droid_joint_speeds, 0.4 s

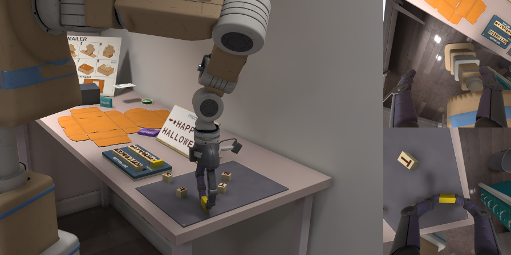R joints 87 82 -128 119 -52 -20 -102, 201 -458 27, 0 -1 -100, -74 -68 0, 30, tips 0 -23 146, 0 24 147. L joints 134 31 -93 125 -83 41 -84, 282 202 368, 0 0 -100, 0 -100 0, 126, tips 0 75 146, 0 -74 147. Torso joints 567. Base. Camera -636 -821 515, 85 41 -32, 44 -90 1

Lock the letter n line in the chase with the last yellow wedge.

[0.10, 0.07, 0.07, 0.09, -0.18, 0.03, 0.05, 0.91, 0.000, 0.051, -0.024, 0.000, -0.077, -0.040, 0.00, 0.00, 0.00, 0.00, 0.00, 0.00, 0.00, 0.00, 0.000, 0.000, 0.000, 0.000, 0.000, 0.000, 0.000, 0.000, 0.000, 0.000]
